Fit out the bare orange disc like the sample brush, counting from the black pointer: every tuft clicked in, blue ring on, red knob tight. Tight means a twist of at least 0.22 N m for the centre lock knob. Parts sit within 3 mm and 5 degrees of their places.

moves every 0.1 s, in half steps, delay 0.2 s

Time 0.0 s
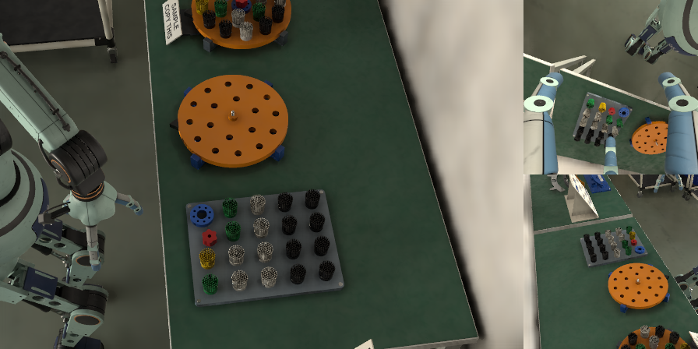C557 R429833428499600500499500600142t500418647i571541647m429541647e367745484

hold
B505499503
B517495511
B532491521
B544488529
B550486533
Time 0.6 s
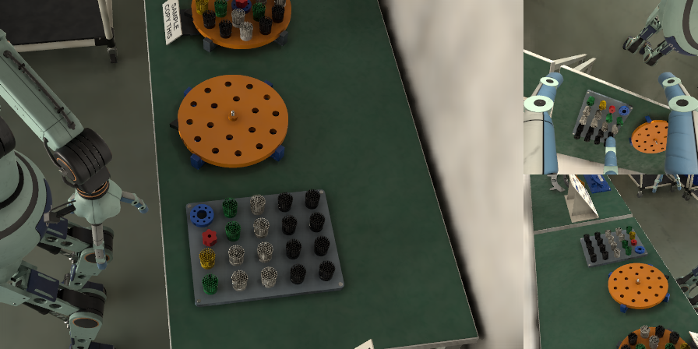C557 R437833429500600500495500600142t500418647i571541647m429541647e373745483

B548487531
B539490525
B523494516
hold
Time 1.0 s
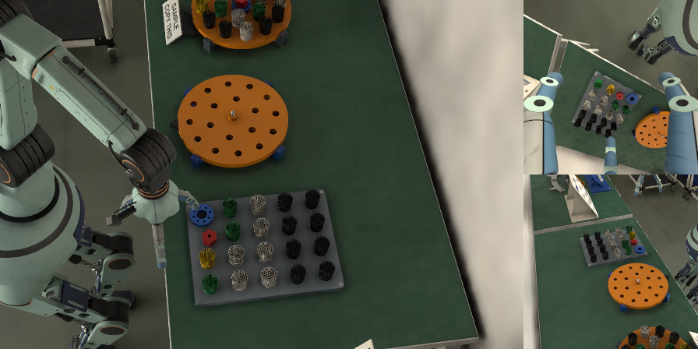C557 R464834431499600500486500599142t500418647i571541647m429541647e394745479

hold
hold
hold
hold
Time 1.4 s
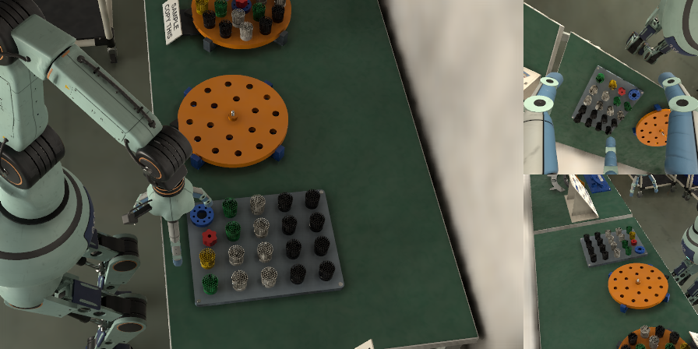C557 R465833431499600500485500599142t500418647i571541647m429541647e396745479

hold
hold
R508516519500494498500t500508500i493496500m507496500
R520534540500488498500t500512500i490494500m510494500
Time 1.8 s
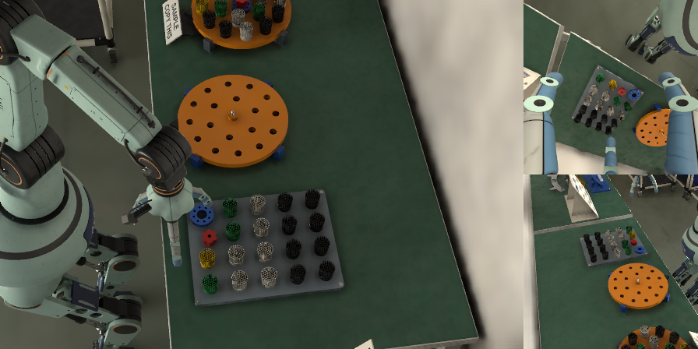C557 R465833431499600500485500599142t500418647i571541647m429541647e396745479

R530548558500484498500t500511500i490495500m510495500
R533556566500480500500t500508499i491495499m509495499
R535560570500480500500t500506500i491495500m509495500
R537562572500480498500t500505500i491494500m509494500
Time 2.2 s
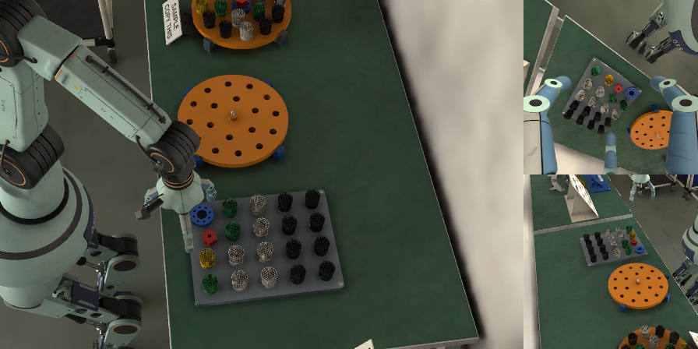C557 R471843443499600500474500596121t500431647i559534647m441534647e398746477

R537562572502478498500t500506500i490494500m510494500
R537560572502478498500t500507500i490494500m510494500
R537560570502480498500t500508500i490494500m510494500
R537562570502480498500t500508500i490494500m510494500
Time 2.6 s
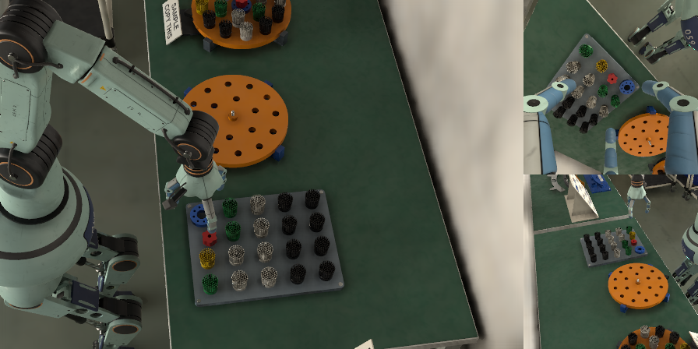C557 R479857459500600499458500591098t500439647i547527647m453527647e407747476

R535564568500480498500t500508500i490494500m510494500
R533568564500482498500t500508500i490494500m510494500
R528576553502486498500t500509500i490494500m510494500
R520580538502488500500t500511500i495497500m505497500
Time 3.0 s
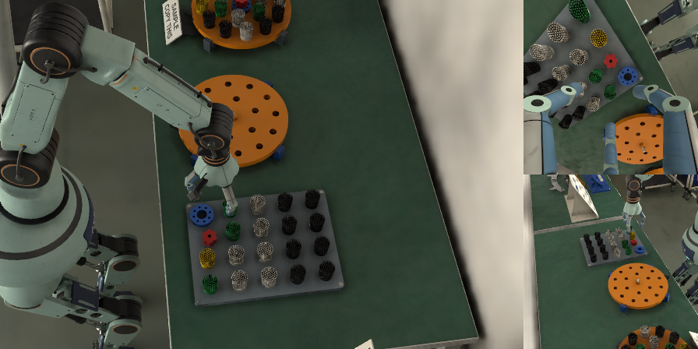C557 R487872474500600499445501584073t500449647i536520647m464520647e419752477

R512566521t500512500i496498500m504498500
R505548509t500512500m502499500
R500526502t500506499i489494497m511494497
R500508500t500504500i499500500m501500500
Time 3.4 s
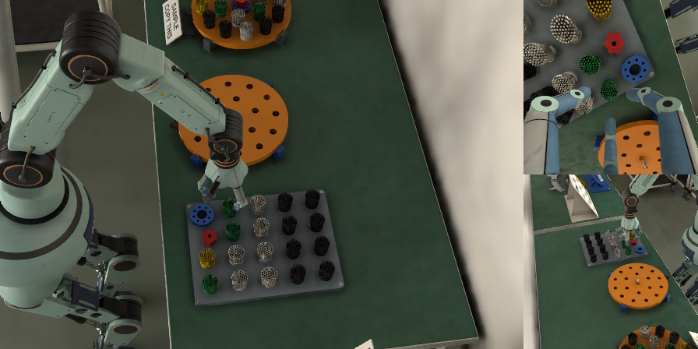C557 R490886480499600500441500581055t500463647i530517647m470517647e431758479

Rt500502500
R500500500i504502501
Rm498501500
hold
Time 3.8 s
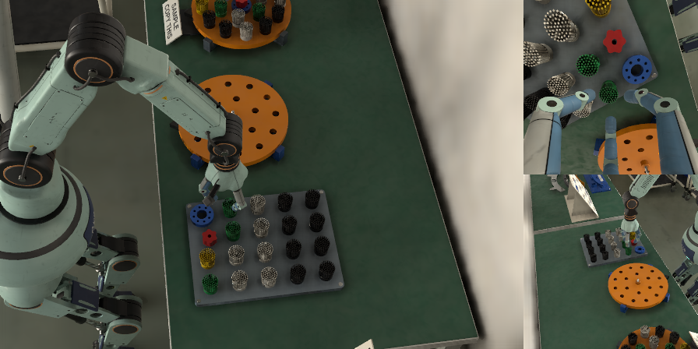C557 R490887480500600500441500581050t500467647i528516647m472516647e432758479

hold
R506530501500498500500t500505500i496498500m504498500
R512558503
R510558503t500505500i496498500m504498500
R502542500500500498500t500505500i496497500m504497500
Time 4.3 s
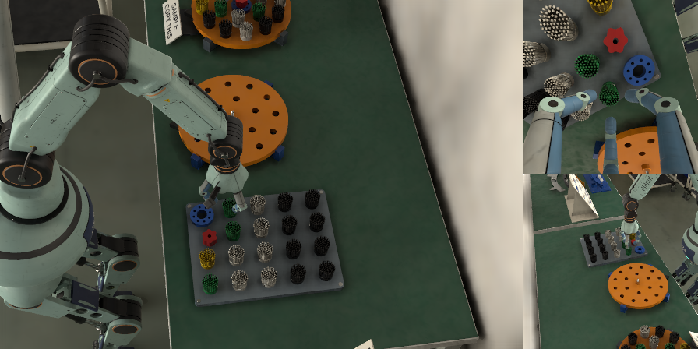C557 R491894480500600500440500580044t500471647i526515647m474515646e437762479

R498522500t500505500i496497500m504497500
Rt500505500i496497500m504498500
Rt500505500i495498500m504498500
Rt500501500i499500500m501500500
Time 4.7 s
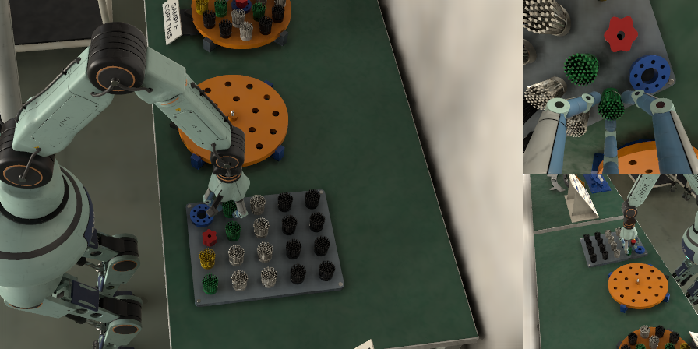C557 R491900480500600500440500580034t500476647i522512647m478513647e441764479

Rt500511495i485492493m515491493
R500496500t500522488i472484482m528483482
R500472500t500529482i464479472m536479473
R500444500t500528484
R498420502i465481474m534480474
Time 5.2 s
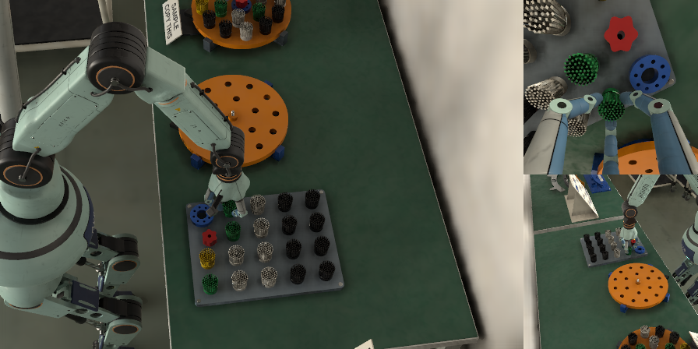C557 R491899480500600500440500580029t500479646i520511646m480512646e439763479

R499410510t500526485
R500420538
R499440568
R501466589
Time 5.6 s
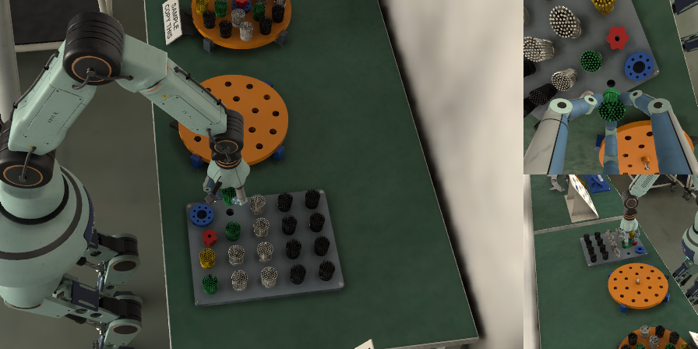C557 R491881482501600500440501580028t500480645i520511646m481512646e427755480

R501490599
R503500603502502502500
R501500603
R499500602
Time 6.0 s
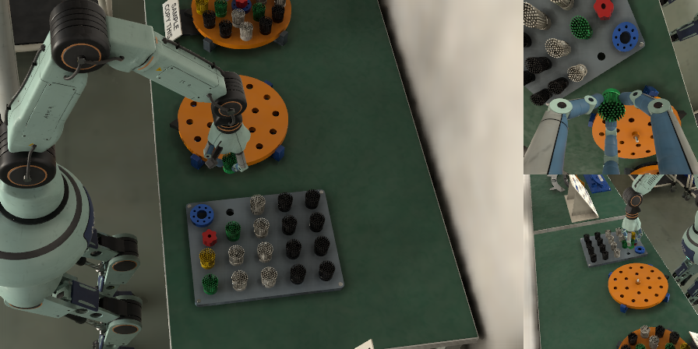C557 R491875502501600499440501580028t500480645i520511646m481512645e426756486

R501500605
R501500603502502500500
R501500603
R501500603
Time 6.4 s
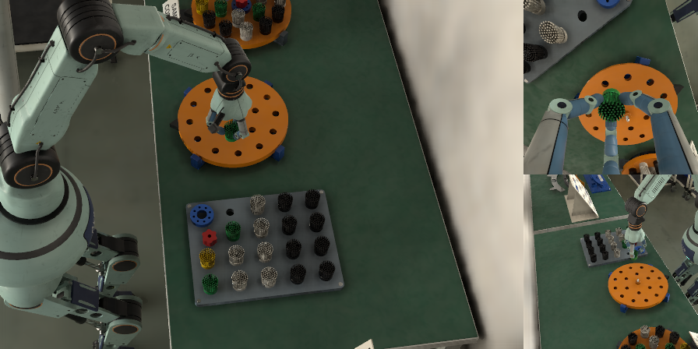C557 R491874525500600499441501581028t500480645i520511646m481512645e429759494

R501500603
R501502601
R502502593502502500500i464482474
R500506570
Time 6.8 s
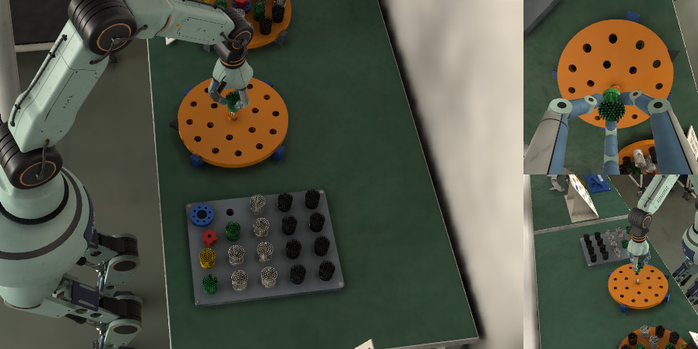C557 R491874548500600499442501581028t500480645i520511646m481512645e433765505

R499510544
R500508522
hold
hold
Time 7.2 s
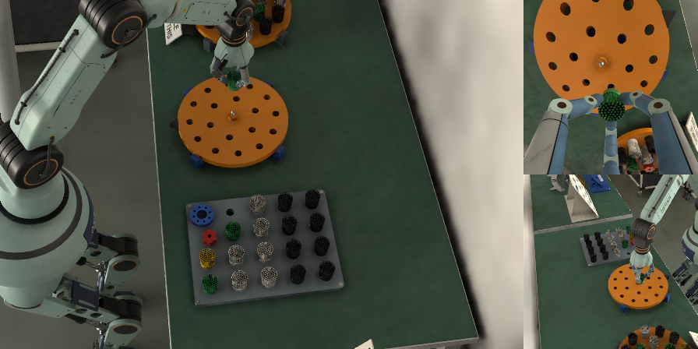C557 R491876562500600499442500582028t500480645i520511646m481512645e435769511

hold
hold
R506526501
R510550503
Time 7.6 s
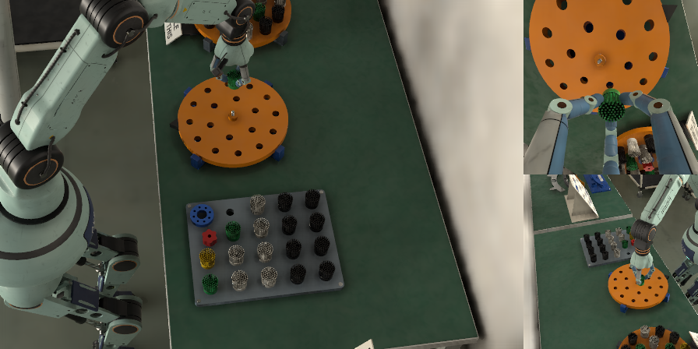C557 R491876562500600500442500582028t500480645i520511646m481512645e435769511

R508554503
R502546500
R498534500
R500526500
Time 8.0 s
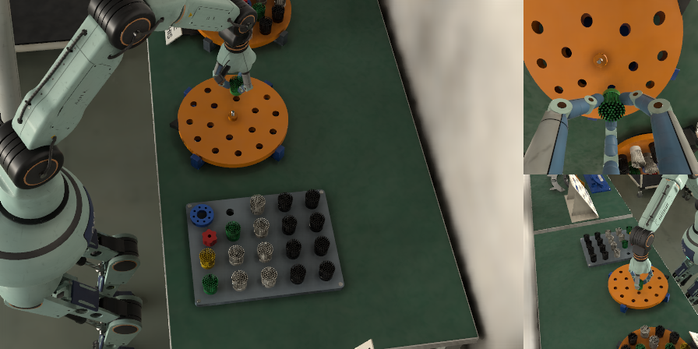C557 R493886562500600500442500582028t500480645i520511646m481512645e439774514

R500524500
R500524500
R500520500
R500522500i464483474m533479475
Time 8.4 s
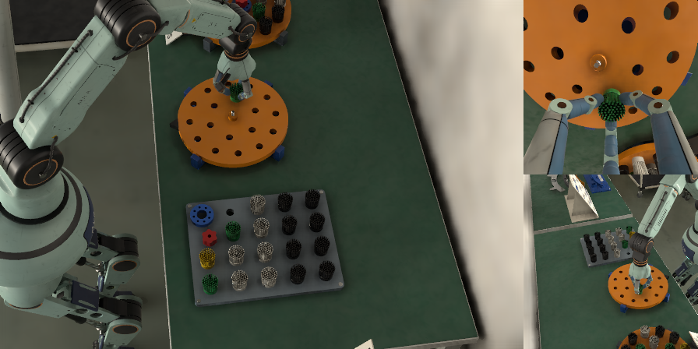C557 R493892562500600500442500582028t500480645i520511646m481512645e440776515

R500524500
Rt500526485i466480475m533480476
hold
hold
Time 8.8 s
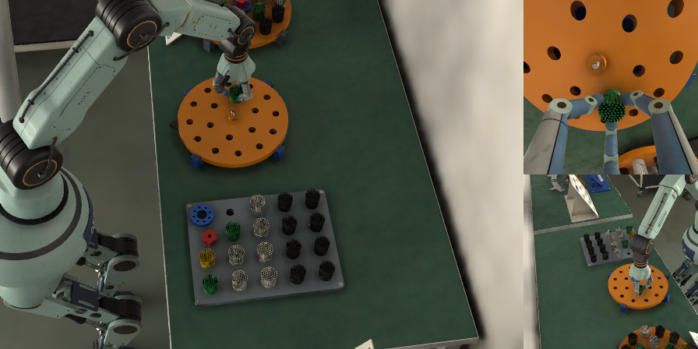C557 R493893562501600501442500582027t500480645i520510645m481512645e441776515

R500510498t500514493i481490490m519489490
R500500498t500501500i499500500m501500500
R500500500t500498500i501501500m499501500
R500496500t500496500i502502500m497501500
R500474500t500491500i506504500m494503500
R500448496t500489501i507504500m492503500
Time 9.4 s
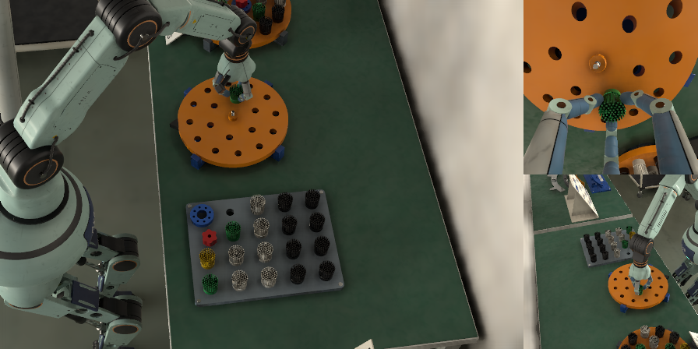C557 R493892562500600500442500582032t500478645i522512646m479514646e440776515

R505434476t500492502i507504501m494502501
R509436453i503502501m497501501
R514462427i501500501
R516488409
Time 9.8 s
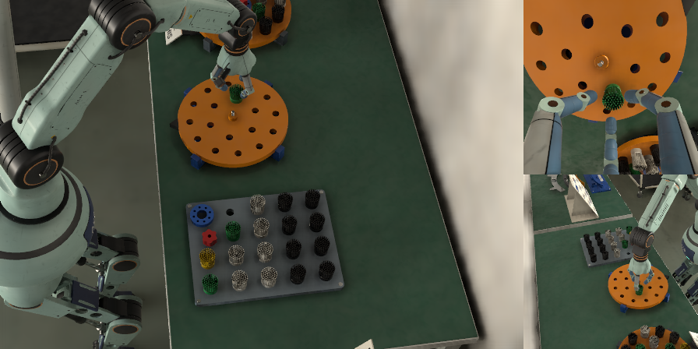C557 R493881559500600500442500582050t500468646i529517646m471516646e436769509

R518498403
R518500403
R518502403498498500500
R518502403
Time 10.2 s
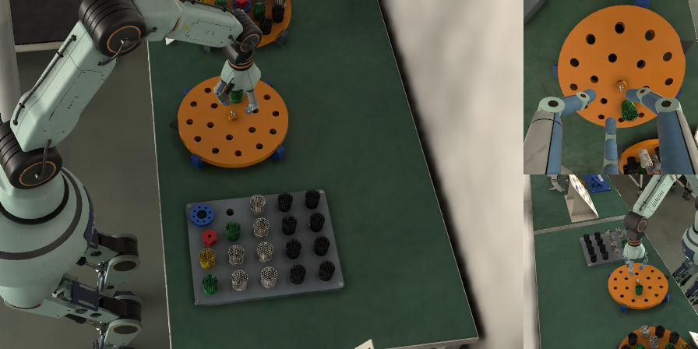C557 R497878539500600501442499582051t500467647i529516647m471517647e435764499

R519500401
R519500401
R519500401498498500500
R518500403
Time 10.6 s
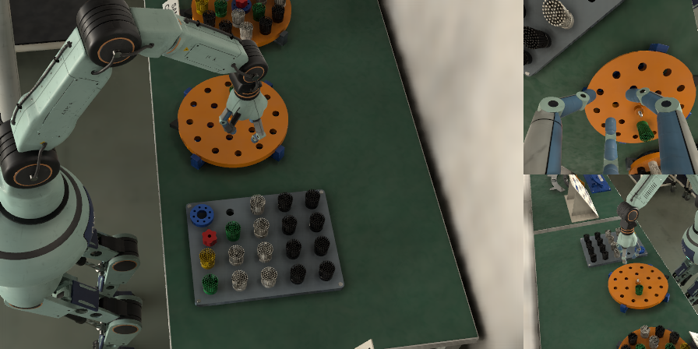C557 R501878517500600501442500581051t500467647i529516647m471517647e435762491

R520500404
R520504404
R517522413
R513540431
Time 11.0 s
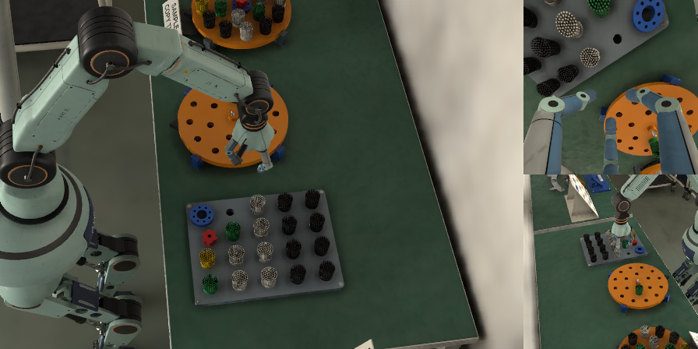C557 R506878495500600501441499581050t500467647i529516647m471517647e437762483

R508546459
R504542482
R500526496
hold
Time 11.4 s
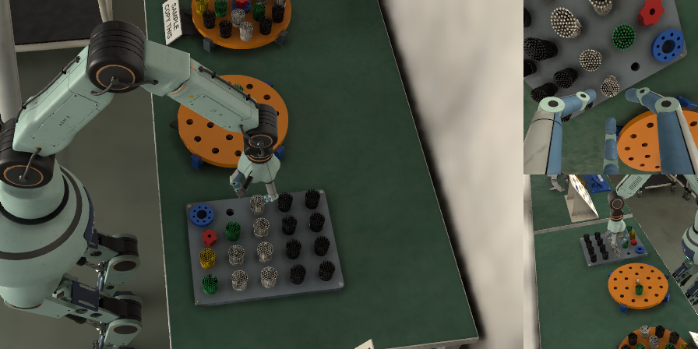C557 R508886483500600500441499581050t500467647i529516647m471517647e442766480

hold
R500498500500498498500
R500500500
R500500500500500500500
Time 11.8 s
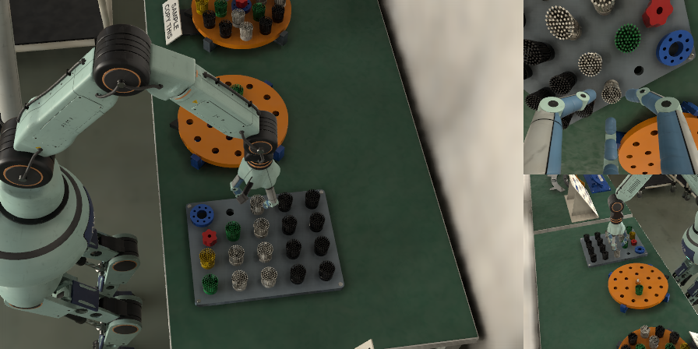C557 R508888482500600500441500580050t500467647i529516647m471517647e442766480

hold
hold
R498528502t500506500i495498500m504497500
R498554502
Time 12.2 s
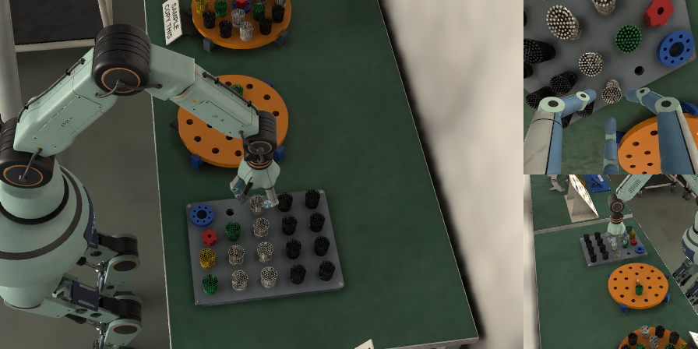C557 R508888482500600500440500580050t500467647i529516647m471517647e442766480

R500554500t500506500i495497500m505497500
R500540500t500506500i495497500m505498500
R500522500t500506500i495497500m505498500
Rt500506500i495497500m505498500
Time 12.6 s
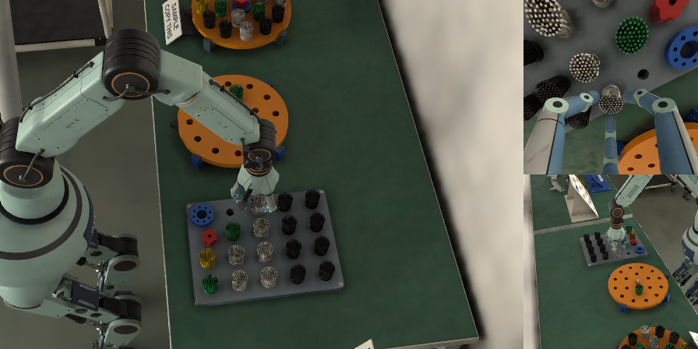C557 R508898483500600500440500580039t500474647i524514647m475514647e448771480

Ri495497500m505497500
Rt500507497i491495496m508495496
Rt500518490i477487486m522487487
R500496500t500528483i466481474m534480475
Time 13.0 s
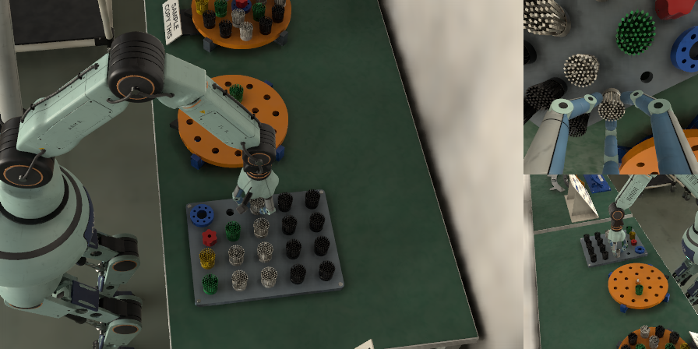C557 R508900483500600500440500580032t500478648i521512648m478513648e448771480

R500472500t500529482i464480472m536479473
R500446500i465480473
R498422502i465481474
R495410510t500527484
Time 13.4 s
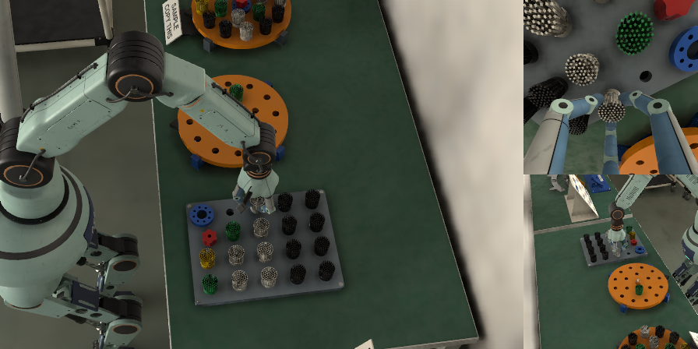C557 R508896483500600500440500580028t500481645i519511646m479512646e445768480

R486418533
R476438558
R467466579500502502500
R464488589
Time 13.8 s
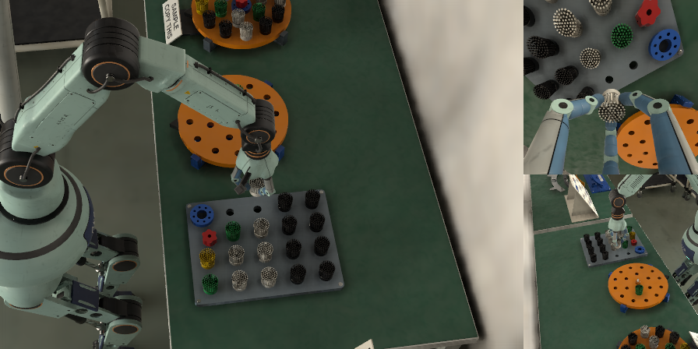C557 R506878488501600500440500580028t500481645i519511646m479512646e434760482

R462498592
R462500594
R462500594
R462500594
